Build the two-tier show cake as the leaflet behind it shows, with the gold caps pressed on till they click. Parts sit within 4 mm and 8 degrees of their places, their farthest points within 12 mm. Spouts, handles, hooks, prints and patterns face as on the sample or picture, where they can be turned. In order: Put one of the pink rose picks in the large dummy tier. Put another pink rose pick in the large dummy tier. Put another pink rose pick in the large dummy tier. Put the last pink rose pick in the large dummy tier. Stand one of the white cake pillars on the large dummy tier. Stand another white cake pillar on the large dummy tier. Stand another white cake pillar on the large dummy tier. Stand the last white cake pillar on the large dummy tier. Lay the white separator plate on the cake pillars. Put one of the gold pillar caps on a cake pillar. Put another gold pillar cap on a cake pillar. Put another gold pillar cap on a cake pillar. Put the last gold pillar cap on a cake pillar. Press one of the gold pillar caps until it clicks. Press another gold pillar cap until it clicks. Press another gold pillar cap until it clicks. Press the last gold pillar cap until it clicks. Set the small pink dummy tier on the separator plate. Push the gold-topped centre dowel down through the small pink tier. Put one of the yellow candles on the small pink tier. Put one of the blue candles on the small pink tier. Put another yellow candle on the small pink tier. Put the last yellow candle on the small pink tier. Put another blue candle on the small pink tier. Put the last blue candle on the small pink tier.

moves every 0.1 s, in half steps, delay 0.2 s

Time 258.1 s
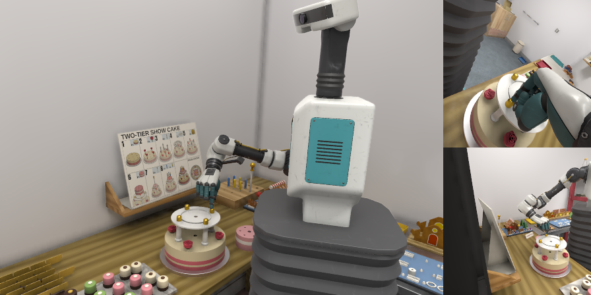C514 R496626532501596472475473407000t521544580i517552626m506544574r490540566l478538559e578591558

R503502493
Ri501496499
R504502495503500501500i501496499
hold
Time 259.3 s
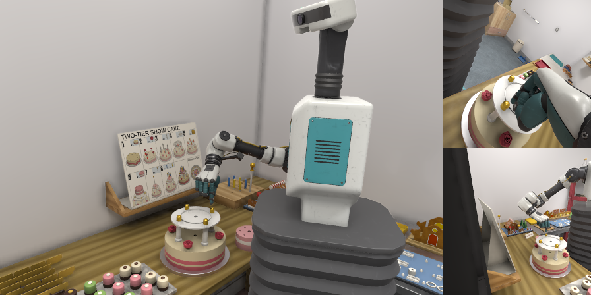C514 R495621532500596473474474407000t521544580i517546624m506544574r490540566l478538559e577589561

R410528511i500502501
R447544505503504501500
R479544501
R500534500503502501500
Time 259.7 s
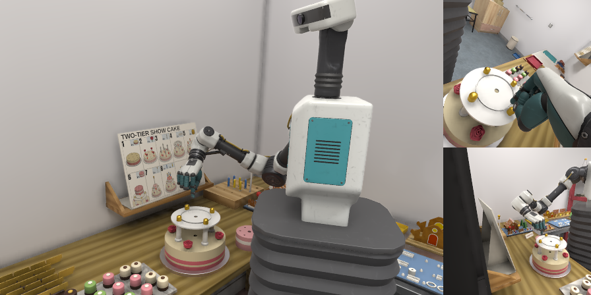C514 R476620536499596472470473409000t521544580i518546624m506544574r490540566l478538559e556598550

R504524500
R506524499501500497500
R506532501500502496500i500499500
R508540502500502493500
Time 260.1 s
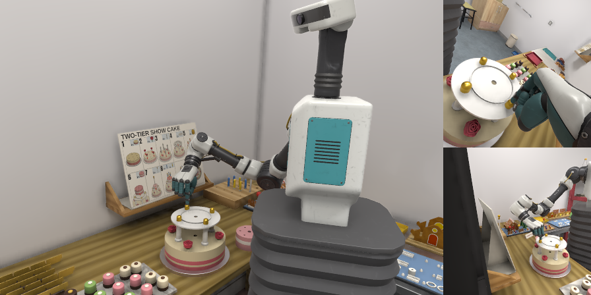C514 R473626536498596473469474409000t521544580i517549625m506544574r490540566l478538559e553601546

R509542504i500498499
R509542504501500494500
R508534502
R506522501503500498500
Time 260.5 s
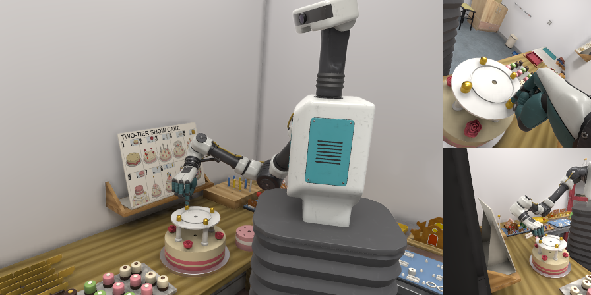C514 R473626536499596472468474409000t521544580i517549625m506544574r490540566l478538559e552601545

R504512500
R503506498504500502500
R504502495
hold
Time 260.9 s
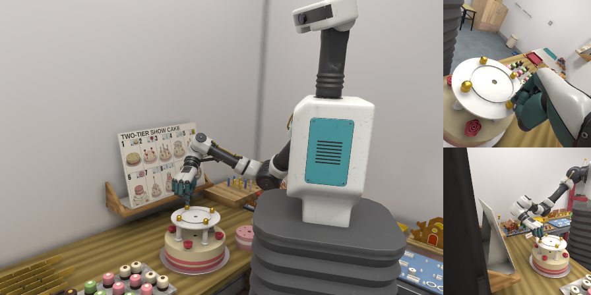C514 R473626536500596473468474409000t521544580i517548624m506544574r490540566l478538559e552601545

Ri499500500
Ri499500500
hold
R503500498i499502500
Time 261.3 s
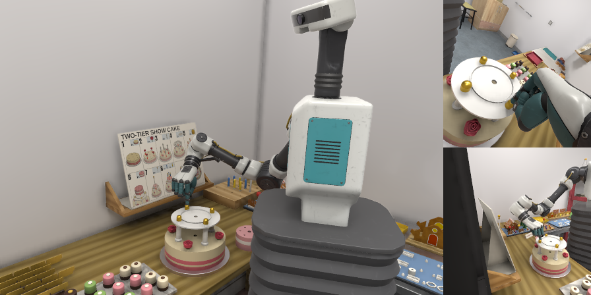C514 R473626536499596473469474409000t521544580i517546624m506544574r490540566l478538559e553601546

R503480493
R500458481500498500500
R493450446500496500500
R485460411500494500500i500502501
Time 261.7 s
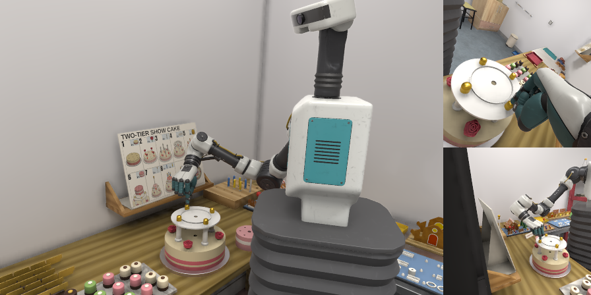C514 R473622536499596473469474408000t521544580i518546624m506544574r490540566l478538559e552600546

R479486386500492500500
R479512389500492500500
R486538420500494500500
R494548456500496500500
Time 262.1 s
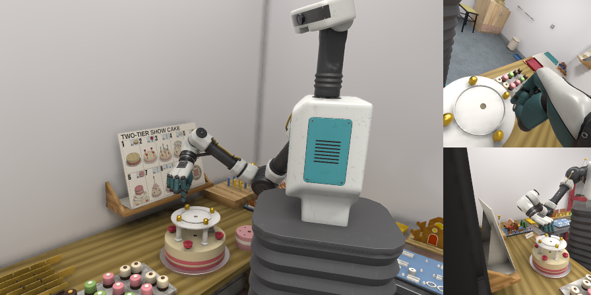C514 R470618518500596473473474407000t521544580i518547624m506544574r490540566l478538559e545607533

R502542485
R504530495500498500500
R504524500502498499500
R504528500502500496500
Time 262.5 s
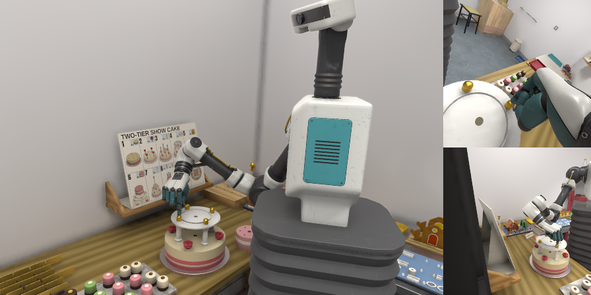C514 R469625513501596473474474407000t521544580i518548625m506544574r490540566l478538559e544610526

R507536500501500494500
R508542502500500493500i500498499
R511542503
hold
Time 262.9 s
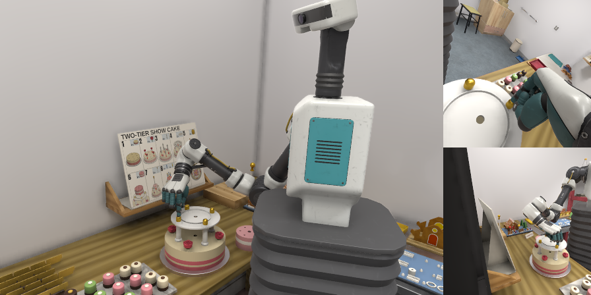C514 R468626513501596473475474407000t521544580i517550625m506544574r490540566l478538559e544610525

R508528502i500499500
R507518500503500498500
R503508498503500501500
R504504495504500502500i500496499
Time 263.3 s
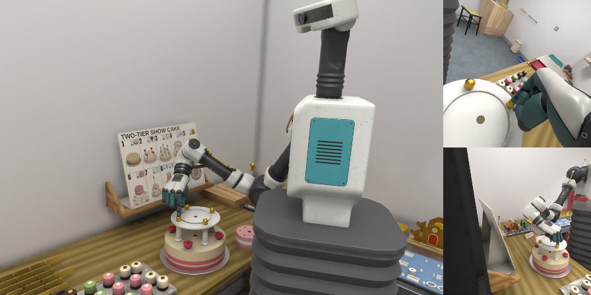C514 R469626513502596472475474407000t521544580i517550625m506544574r490540566l478538559e543609526

R504502495
Ri501496498
Ri500496499
Ri501496498
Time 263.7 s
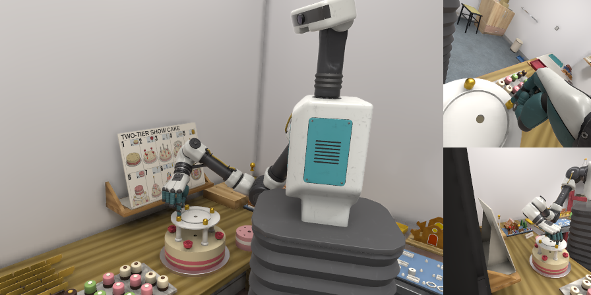C514 R469626513501596473475474407000t521544580i517548625m506544574r490540566l478538559e544610525

Ri500499500
R505492497500502500500i500498500
R511470495i500499500
R534454491500504500500i500497499
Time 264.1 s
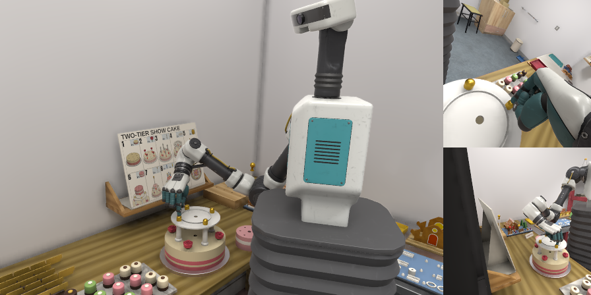C514 R469626513501596474475475407000t521544580i517548624m506544574r490540566l478538559e544610525

R569452483500506500500i500501500
R600474476500506500500
R613500473500506500500
R593528476500506500500
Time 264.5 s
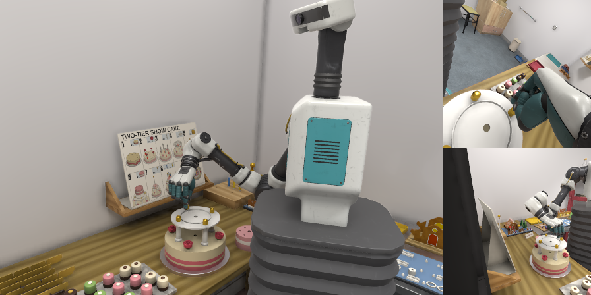C514 R479618511499596474471475408000t521544580i518546624m506544574r490540566l478538559e556610534

R557546482i500502501
R523548488
R505536492499500498500
R502526496
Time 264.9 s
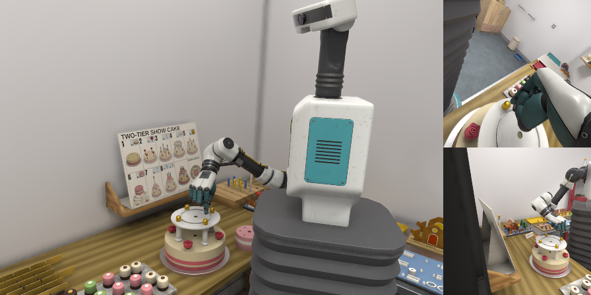C514 R492624509498596474469475408000t521544580i518546624m506544574r490540566l478538559e573609538

R503522498501500497500
R506530501501500494500i499501500
R505538504i499501500
R505540504503500493500
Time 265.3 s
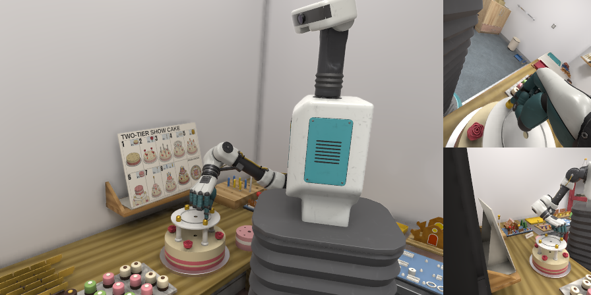C514 R492626508499596473468474409000t521544580i518547624m506544574r490540566l478538559e573610537

Ri499502501
R504534502504502495500i499503501
R502524499503502498500
R501514497503500501500
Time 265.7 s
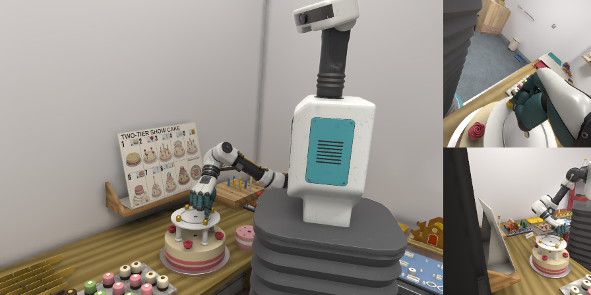C514 R492626509500596472468474409000t521544580i517548624m506544574r490540566l478538559e573609537

R499508494
R500506493503500501500i500501500
R500506493i499500500
Ri500501500
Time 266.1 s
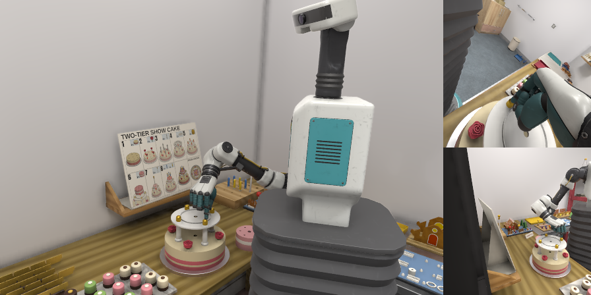C514 R492626509499596473468474409000t521544580i517548625m506544574r490540566l478538559e573610537

Ri499502501
hold
Ri499502501
Ri500501500
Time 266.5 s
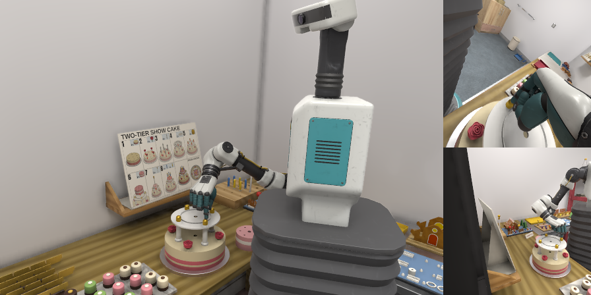C514 R492625509499596473468474409000t521544580i517548625m506544574r490540566l478538559e573610537

R497508495i499500500
R498516497501500497500
R502526499i499502501
R504536502501500494500
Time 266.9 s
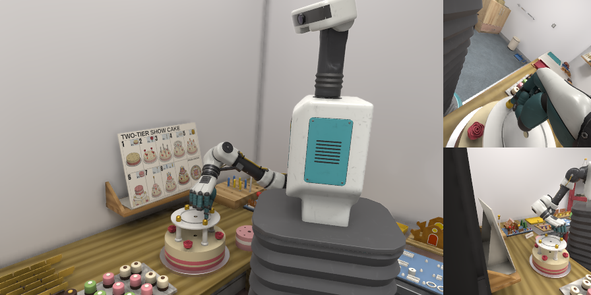C514 R492626508499596473468474409000t521544580i517547624m506544574r490540566l478538559e573610537

R505544504503500493500
R503546505i499503501
R504544502i499503501
R496502498500500500500i499503501
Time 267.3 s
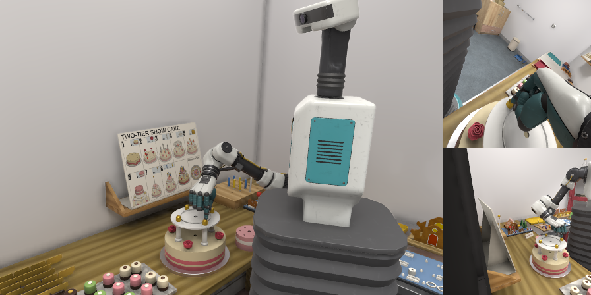C514 R492626509500596472468474409000t521544580i517548624m506544574r490540566l478538559e572610537

hold
Ri500501500
Ri500499500
hold
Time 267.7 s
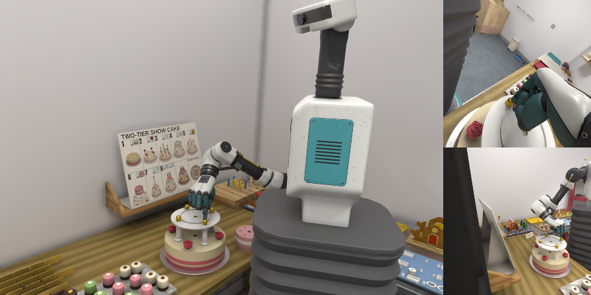C514 R491626509500596471468473409000t521544580i517549625m506544574r490540566l478538559e572610538

hold
hold
hold
R502504496503500501500
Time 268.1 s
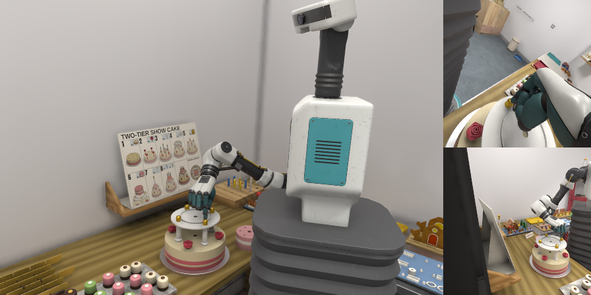C514 R492626509499596472468473409000t521544580i517548625m506544574r490540566l478538559e572610537

R503506493
R503506493504500502500
hold
hold
R502488496502498499500i500499500
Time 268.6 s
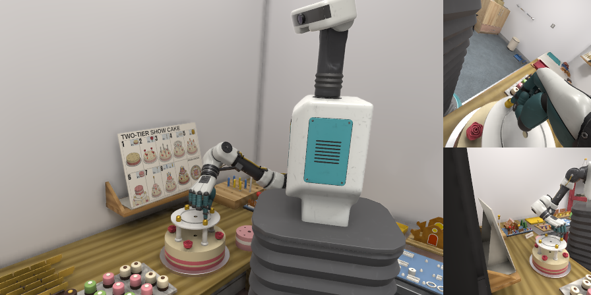C514 R492625509499596473468474409000t521544580i517548625m506544574r490540566l478538559e573610537

R502472496
R500460496i500499500
R500462493
R501476494
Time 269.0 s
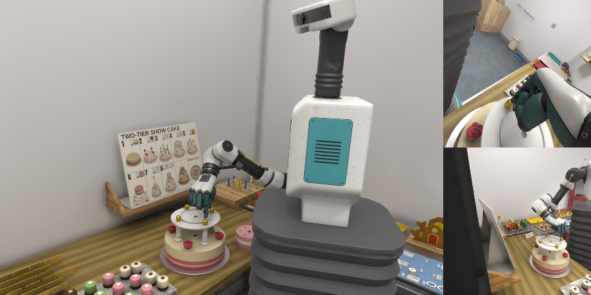C514 R492622509499596474468475409000t521544580i517547624m506544574r490540566l478538559e572608540

Ri500501500
hold
hold
hold
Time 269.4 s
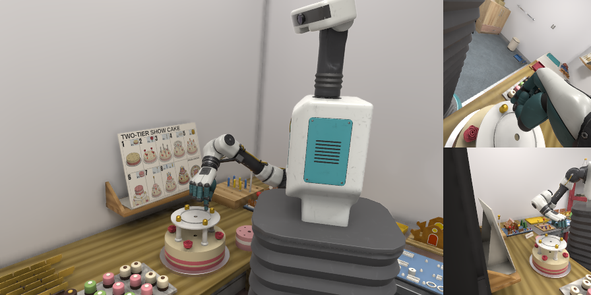C514 R492618509499596474469475409000t521544580i517547624m506544574r490540566l478538559e571607542

hold
R500504493
hold
hold
hold
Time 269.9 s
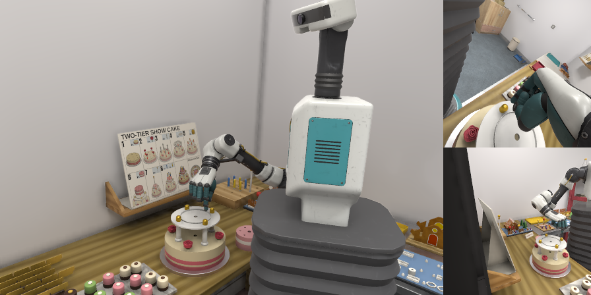C514 R492618509499596474468474409000t521544580i517548624m506544574r490540566l478538559e571607542

R499502494i500498500
Rt499500510i499511503m500501505r500500501
Rt496487532i498540503m499512524r500499513l500499507
Rt496459541i501567492m498546540r498523541l499507529
Rt496429523i504569481m498577530r496562547l495541545
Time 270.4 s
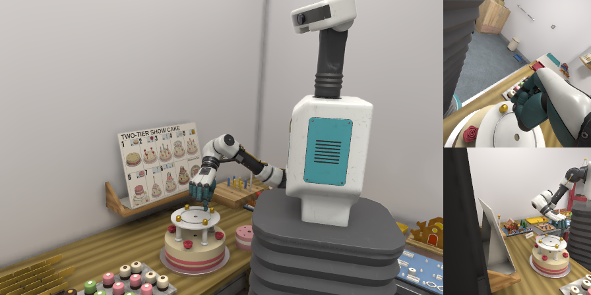C514 R492618509499596474468475409000t520543592i516560627m506545582r490540569l478538561e571607541

Rt496432497i503543482m499575509r496589523l492580523
Rt497456485i504521486r500571499l493579495
Rt499482487
Rr501510494l499516486
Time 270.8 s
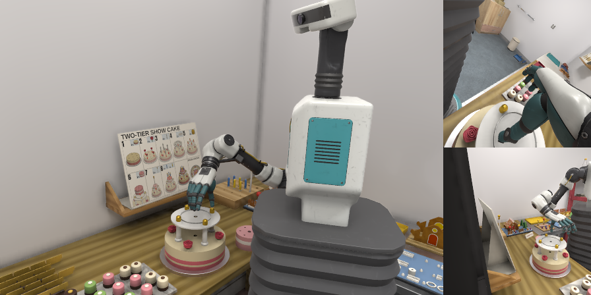C514 R492618509499596474468475409096t515474614i519626610m504626610r486620611l471608598e571607541

Rr500503498l500505496
R501502494500502500500t500503503i500495505m500495505r500495504l501498503
R501494494501508502500t500509508i500492507m500493507l501496506
R501486497502516503500t500510507i500495503m500498501l501497504
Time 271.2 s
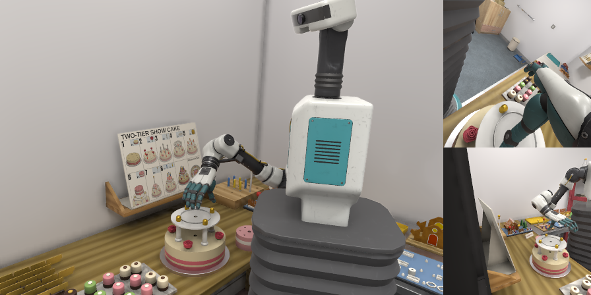C514 R492618509499596473468474409096t515465607i521629608m504629609r487630605l470624585e571607541

R498478504505528504500t500500501i500496503m500496503r500497503
R493474511503536505500t500500501i500497503m500496503r500496504l501497503
R490476518504540507500t500499500i500498502m500496504
R488482526502542508500t500503501i500498502m500497502
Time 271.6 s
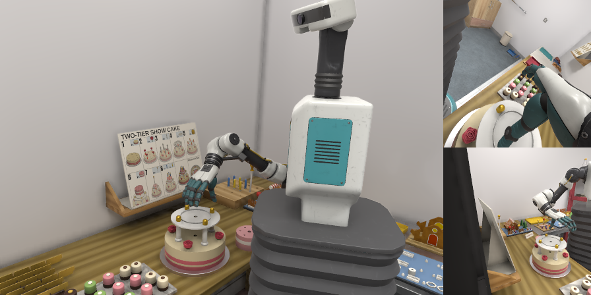C514 R491615510494597476457475413096t515471613i521623612m504624613r488624610l471620589e575604545

R486490530501542506500t500508504i500495503m500497501
R484496536501542506500t501525510i500485506m500492502
R484504536501542506500t500502501i500499500m500499500
R486510539501542506500t500510504i500494503m500496502
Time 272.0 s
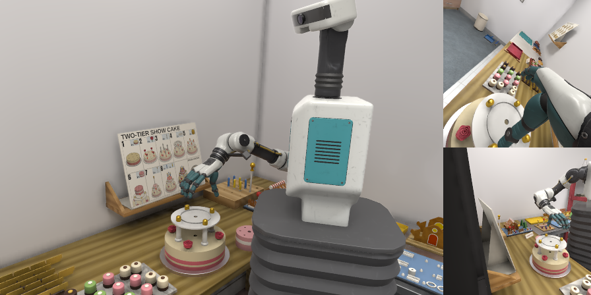C514 R489611516483596480436474428096t515475615i521618616m504619616r488621613l471618592e585593556

R491516539501542506500t500487494i500509496m500505499
R492520540501542506500
R496524540500542507500m500504499
R497530542499542506500i500502499
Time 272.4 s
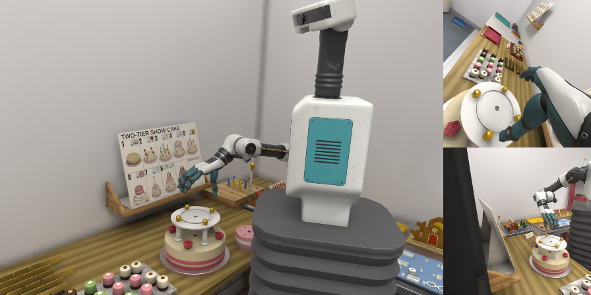C514 R486613527474596487418471451096t515478617i521617616m504619617r488621613l471618592e595579564

R505536542499540506500
R509542541498542504500
R516546542498542504500
R522550540497544502500
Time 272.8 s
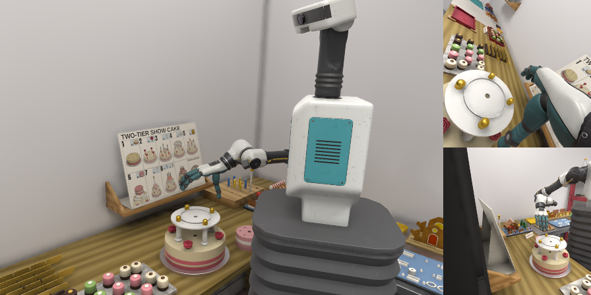C514 R486617535468594493410467472096t515474615i521620615m504621617r488621613l471618592e601579562

R534556536498542501500
R544560529498544501500
R556564522497544499500
R568564515496542498500
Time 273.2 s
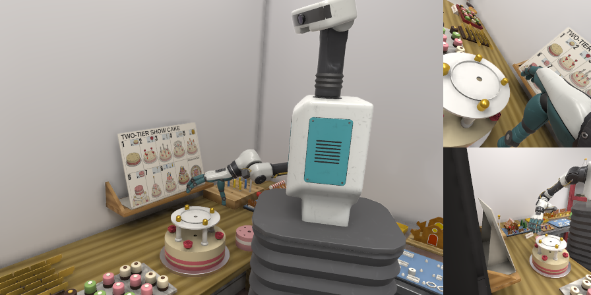C514 R492627545466594501406466503096t515474615i521619615m504621617r488621613l471618592e612585552

R583564505494540494500
R595562498495538491500
R605556484495536489500
R607548476496530486500
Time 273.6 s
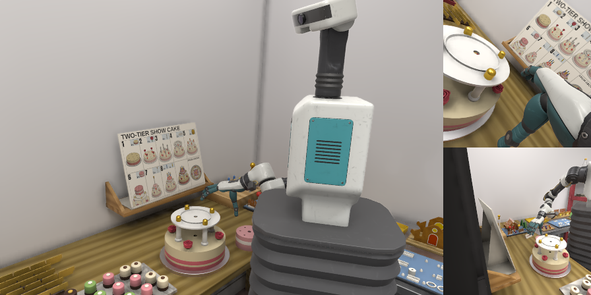C514 R508638549470595506409469529096t515474615i521619615m504621617r488621613l471618592e623584543

R607542467495520484500
R598540465496514482500
R569546471497508483500
R536548478497504488500
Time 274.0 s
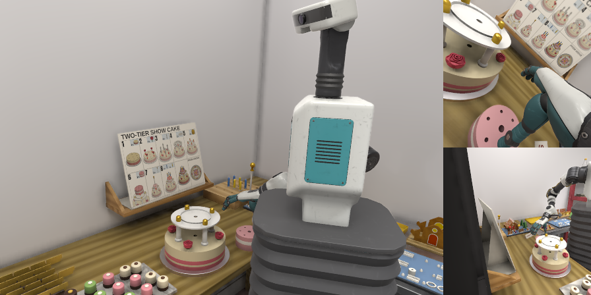C514 R527645546478597508413477543096t515474615i521619615m504621617r488621613l471618592e632577539

R509538485
hold
hold
hold
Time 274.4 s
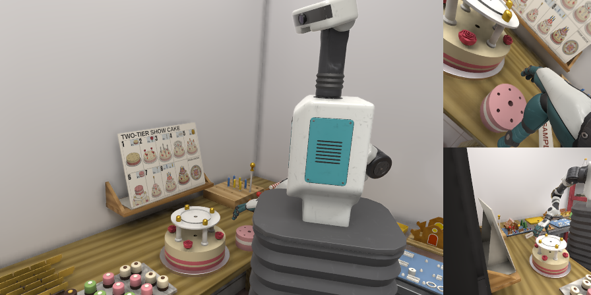C514 R534652544486599507412484545096t515474615i521619615m504621617r488621613l471618592e638579528

hold
R498514492
R496526493
R496538493
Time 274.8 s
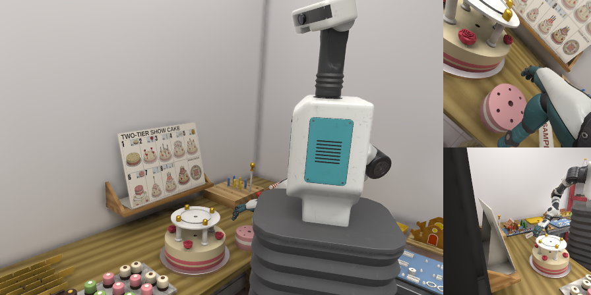C514 R534652544486599507412484545096t515474615i521619615m504621617r488621613l471618592e637579528

R497544495
R499546494
R499544494
R499534494
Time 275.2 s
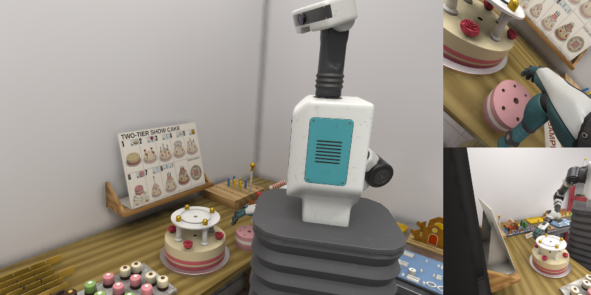C514 R534659544486599507412484545096t515474615i521619615m504621617r488621613l471618592e637584521

R499526494
hold
hold
R500502496
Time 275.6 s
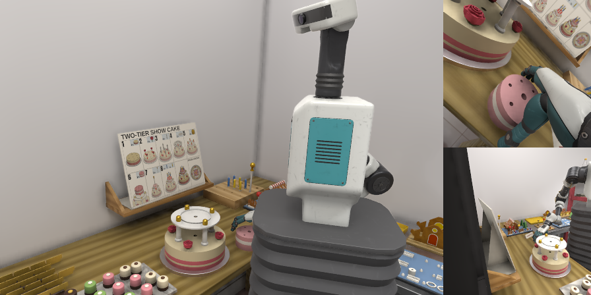C514 R534665544486599507412484545096t515474615i521619615m504621617r488621613l471618592e635589516

hold
hold
Rt500504503i500496503m500495504r500494504l500496504
Rt500505503
Ri500496503m500494504r500494504l500496504
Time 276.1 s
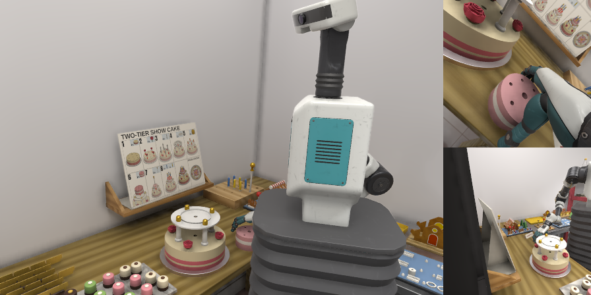C514 R534665544486599507412484545096t515474615i521619616m504620617r488620614l471617592e635589516

Ri500495503m500494503r500494503l500495504
Ri500495503m500494503r500494503l500495504
Rt500501501i500495503m500494503r500495503
Rt500502502i500501500m500495503r500496503l501496503
